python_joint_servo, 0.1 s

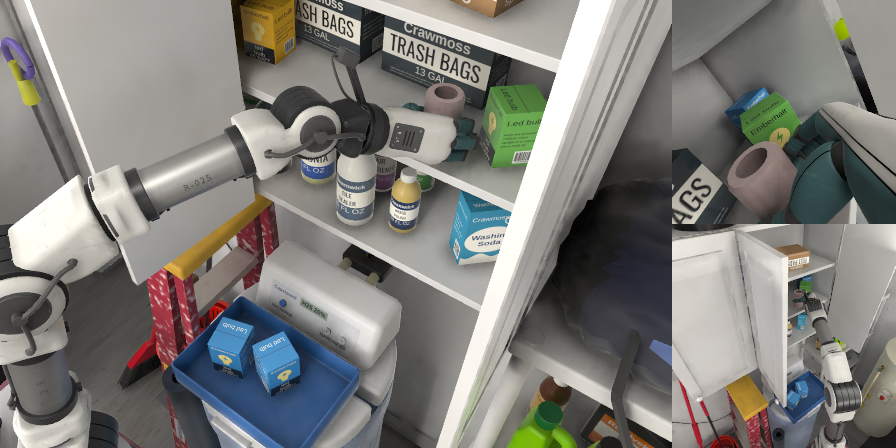R joints 46 2 15 79 -13 30 87, 837 -414 1483, 90 3 -44, 4 -100 0, 53, tips 15 6 125, 21 71 125, 4 75 125, -12 69 122. Camera 168 -639 1991, 59 36 -73, 53 -85 1
arm.servo_j([0.800, 0.035, 0.259, 1.378, -0.225, 0.528, 1.526])
arm.gripper.move(0.053)
arm.move_thumb(0.015, 0.006, 0.125)
arm.move_index(0.021, 0.071, 0.125)
arm.move_middle(0.004, 0.075, 0.125)
arm.move_ring(-0.012, 0.069, 0.122)

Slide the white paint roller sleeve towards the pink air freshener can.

arm.gripper.move(0.035)
arm.move_thumb(0.015, 0.017, 0.124)
arm.move_index(0.021, 0.069, 0.125)
arm.move_middle(0.004, 0.072, 0.125)
arm.move_ring(-0.012, 0.067, 0.122)
